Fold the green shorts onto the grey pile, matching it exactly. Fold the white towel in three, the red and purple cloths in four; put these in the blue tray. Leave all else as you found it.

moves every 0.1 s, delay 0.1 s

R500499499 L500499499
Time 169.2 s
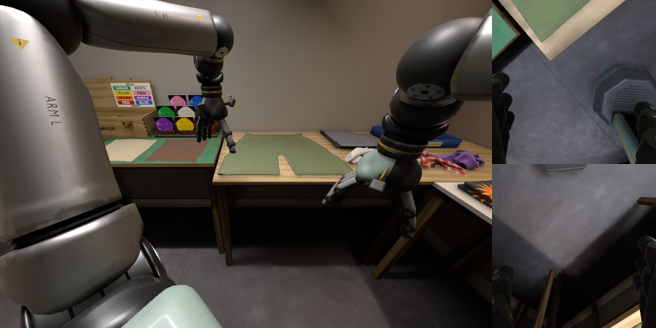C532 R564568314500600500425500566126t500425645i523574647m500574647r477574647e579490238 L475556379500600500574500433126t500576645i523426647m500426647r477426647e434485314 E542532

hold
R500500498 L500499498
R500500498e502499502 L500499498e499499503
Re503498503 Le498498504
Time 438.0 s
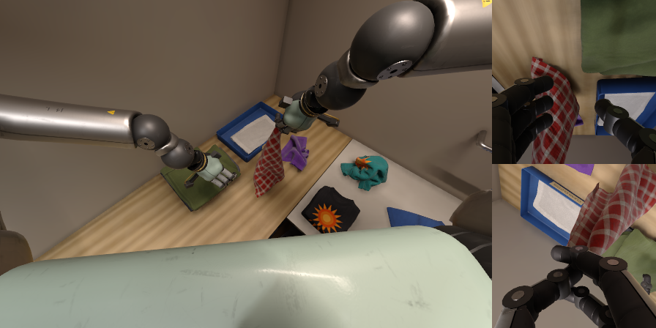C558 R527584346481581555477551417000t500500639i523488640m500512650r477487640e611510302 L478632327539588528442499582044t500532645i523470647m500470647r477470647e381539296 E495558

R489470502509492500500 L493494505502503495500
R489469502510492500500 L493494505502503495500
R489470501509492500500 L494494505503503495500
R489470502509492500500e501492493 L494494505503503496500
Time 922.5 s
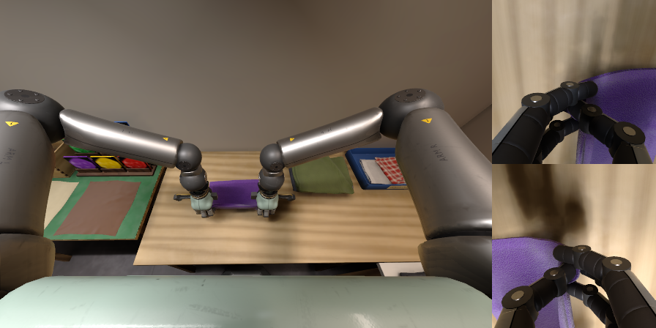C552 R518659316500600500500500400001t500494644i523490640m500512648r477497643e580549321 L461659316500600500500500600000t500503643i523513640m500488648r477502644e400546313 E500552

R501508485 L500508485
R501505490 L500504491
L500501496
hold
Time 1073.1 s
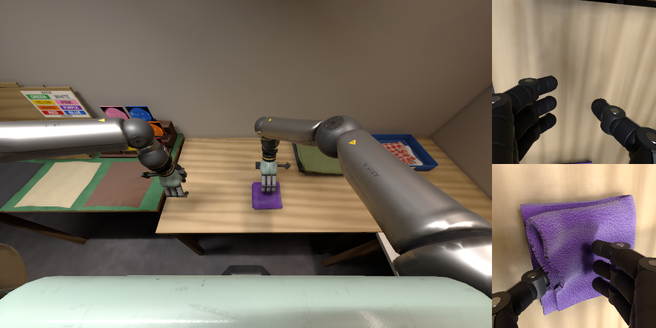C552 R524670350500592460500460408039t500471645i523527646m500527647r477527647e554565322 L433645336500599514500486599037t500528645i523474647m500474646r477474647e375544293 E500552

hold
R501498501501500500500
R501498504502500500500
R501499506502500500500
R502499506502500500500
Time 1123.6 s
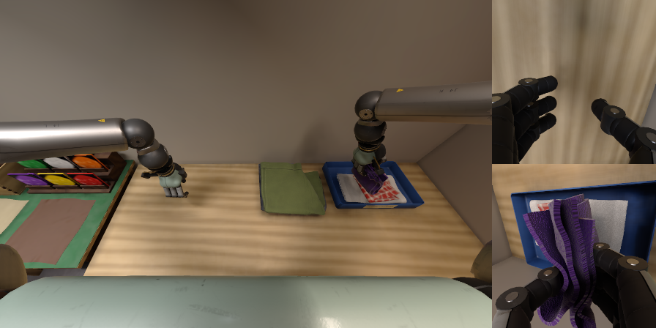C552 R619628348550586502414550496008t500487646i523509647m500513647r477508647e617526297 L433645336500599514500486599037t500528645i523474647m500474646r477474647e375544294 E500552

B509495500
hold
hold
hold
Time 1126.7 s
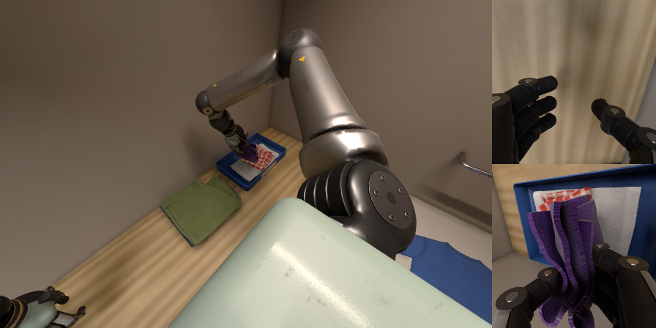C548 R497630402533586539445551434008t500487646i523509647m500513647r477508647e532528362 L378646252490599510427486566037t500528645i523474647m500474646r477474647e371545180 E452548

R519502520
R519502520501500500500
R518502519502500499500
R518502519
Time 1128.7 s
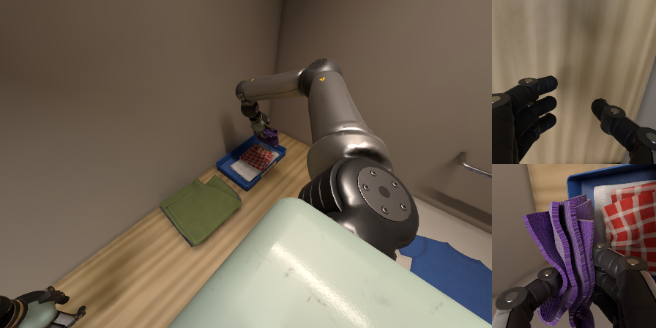C548 R525635434537583542445556438008t500487646i523508647m500512647r477508647e549542363 L378646252490599510427486566037t500528645i523474647m500474646r477474647e371545179 E452548

hold
hold
hold
hold
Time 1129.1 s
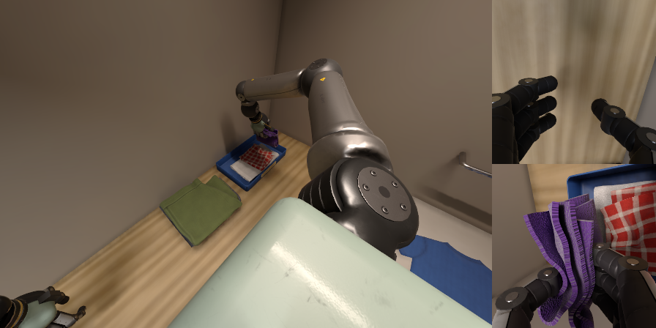C548 R525635434537583542445556438008t500487646i523508647m500512647r477508647e549542363 L378646252490599510427486566037t500528645i523474647m500474646r477474647e371545179 E452548

hold
hold
hold
hold
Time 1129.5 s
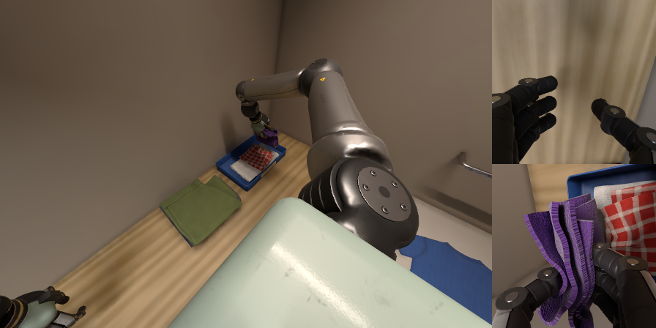C548 R525635434537583542445556438008t500487646i523508647m500512647r477508647e549542363 L378646252490599510427486566037t500528645i523474647m500474646r477474647e371545179 E452548

hold
hold
R500501498
R499503496
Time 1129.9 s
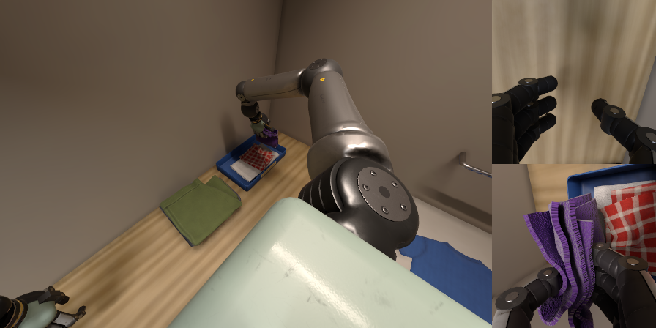C548 R525635433537583542445556438008t500487646i523508647m500512647r477508647e549542363 L378646252490599510427486566037t500528645i523474647m500474646r477474647e371545179 E452548

R499503496
R498503496
R498504495501500499500
R499504495
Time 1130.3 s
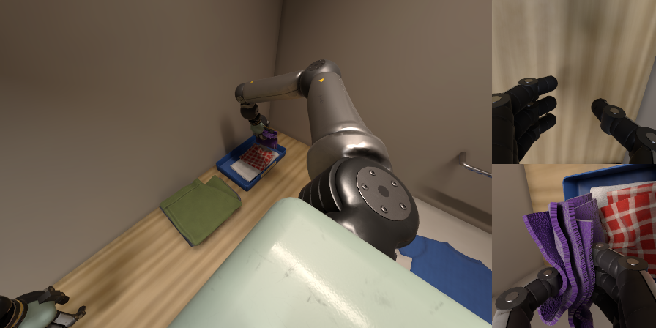C548 R524638432538582542445557439008t500487646i523508647m500512647r477508647e548543364 L378646252490599510427486566037t500528645i523474647m500474646r477474647e371545179 E452548

R499503496
R499503496
R499504496
R499504496501500499500
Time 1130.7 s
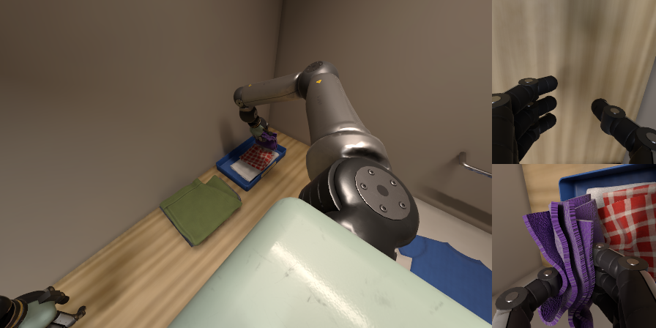C548 R523640431538582543445557439008t500487646i523508647m500512647r477508647e548544364 L378646252490599510427486566037t500528645i523474647m500474646r477474647e371545179 E452548

R499503496
R499503496
R499503496
R499503496
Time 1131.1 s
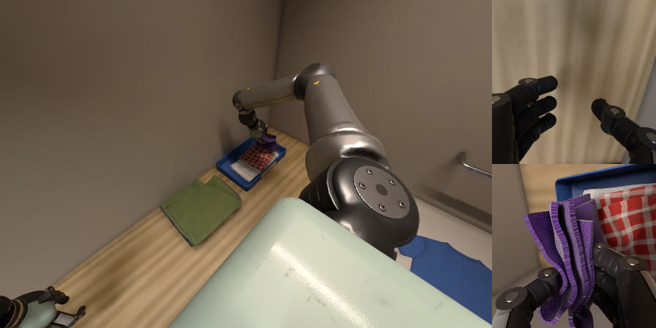C548 R523642430539581543446558439008t500487646i523508647m500512647r477508647e547544364 L378646252490599510427486566037t500528645i523474647m500474646r477474647e371545179 E452548

R499504495501500500500
R498504495501500499500
R498502495501500499500
R497501495
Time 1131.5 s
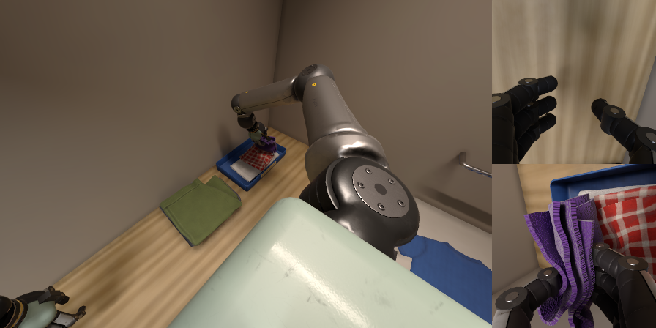C548 R522644428540580544447559440008t500487646i523508647m500512647r477508647e545545364 L378646252490599510427486566037t500528645i523474647m500474646r477474647e371545179 E452548

R497502495501500499500
R497502495
R497501495501500499500
R497501495
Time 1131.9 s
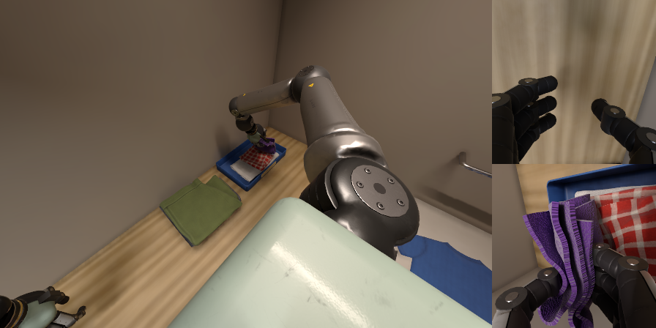C548 R521645427541579545448561441008t500486646i523508647m500512647r477508647e544546364 L378646252490599510427486566037t500528645i523474647m500474646r477474647e371545179 E452548

R497502495501500500500
R497502495501500500500
R497502495501500499500
R497502496
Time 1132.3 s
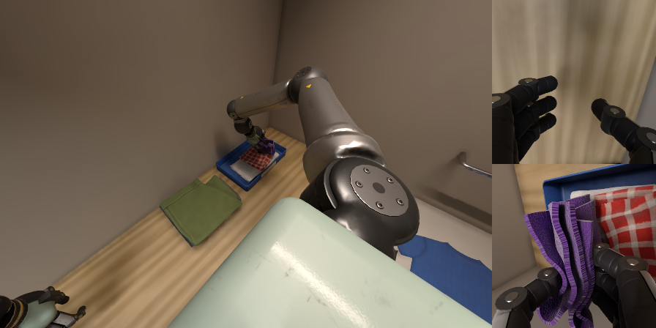C548 R519646425541578546448562441008t500486646i523508647m500512647r477508647e542547365 L378646252490599510427486566037t500528645i523474647m500474646r477474647e371545179 E452548

R497502496
R497502495501500500500
R498502495
R498502495501500499500
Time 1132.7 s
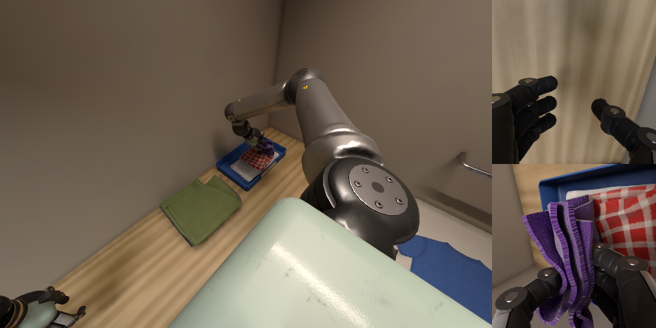C548 R518648424542578547448563442008t500486646i523508647m500512647r477508647e541548365 L378646252490599510427486566037t500528645i523474647m500474646r477474647e371545179 E452548

R497502495
R497502495
R497502496501500500500
R497502496
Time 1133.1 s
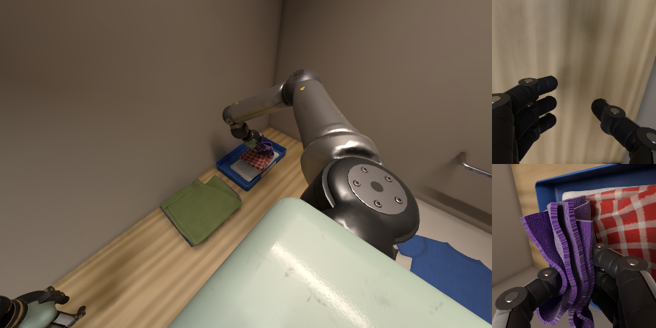C548 R516649422542577548449564442008t500486646i523508647m500512647r477508647e539548365 L378646252490599510427486566037t500528645i523474647m500474646r477474647e371545179 E452548

R497503495501500499500
R498503495
R498503496
R498502496
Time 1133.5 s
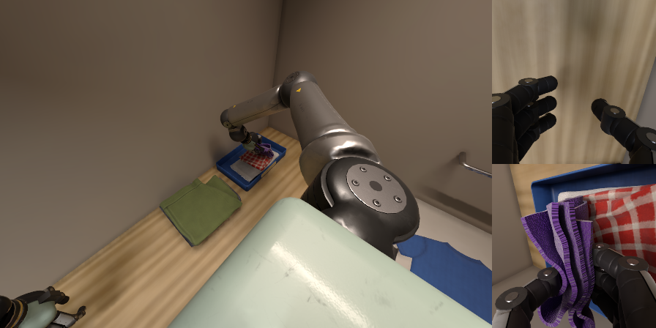C548 R515651421543576549450565443008t500486646i523508647m500512647r477508647e537550365 L378646252490599510427486566037t500528645i523474647m500474646r477474647e371545179 E452548

R498503496501500500500
R498503496
R497503496501500499500
R497503496
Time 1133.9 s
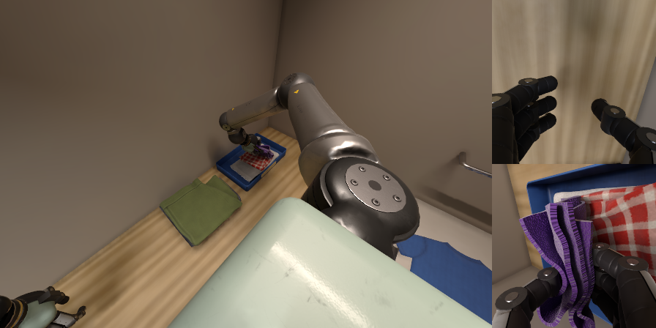C548 R514653419543575549450566444008t500486646i523508647m500512647r477508647e535551365 L378646252490599510427486566037t500528645i523474647m500474646r477474647e371545179 E452548

R498503496
R498503496
R498503496
R498503496501500499500
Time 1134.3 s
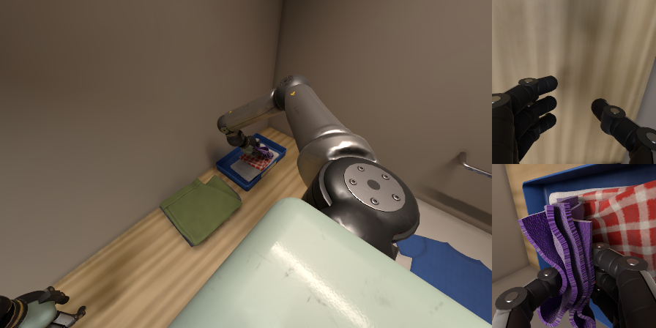C548 R513655418544575549450566444008t500486646i523508647m500512647r477508647e533552365 L378646252490599510427486566037t500528645i523474647m500474646r477474647e371545179 E452548

R498503496
R497503496
R498502496
R498503496501500500500
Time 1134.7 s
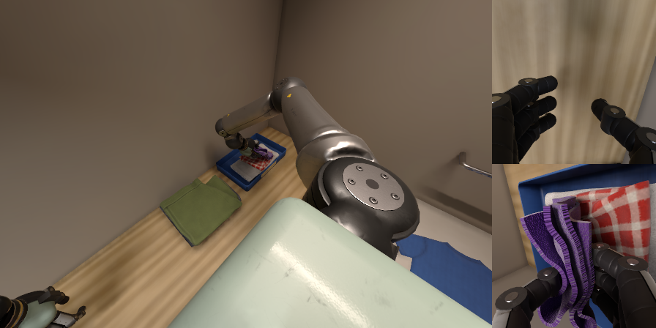C548 R512656417545574550451567444008t500486646i523508647m500512647r477508647e531553365 L378646252490599510427486566037t500528645i523474647m500474646r477474647e371545179 E452548

R498503496501500499500
R498503496
R498503496
R498503496501500500500
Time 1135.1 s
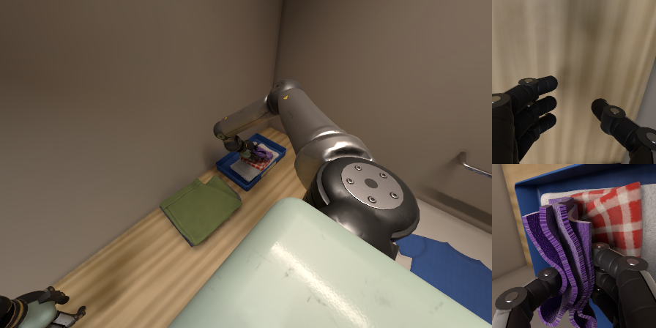C548 R511658416545573551452568445008t500486646i523508647m500512647r477508647e529555365 L378646252490599510427486566037t500528645i523474647m500474646r477474647e371545179 E452548

R498503496
R498503496501500499500
R498503497
R498503497
